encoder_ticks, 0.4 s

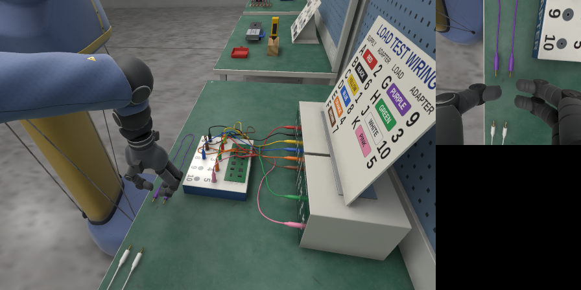R joints 40 79 -68 128 -73 -22 144, 426 -466 878, -1 1 -100, 99 -17 -1, 21, tips 0 -22 159, 15 21 160, -15 21 161. Torso joints 849. Base. Camera 639 -906 1416, -5 76 -65, 100 2 -5
2507,2952,1275,3510,1213,1794,3683,21,0,-22,159,15,21,160,-15,21,161,849,0,0,2048

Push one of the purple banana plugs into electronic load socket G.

2478,2886,1257,3446,1224,1759,3664,21,0,-22,159,15,21,160,-15,21,161,849,0,0,2047
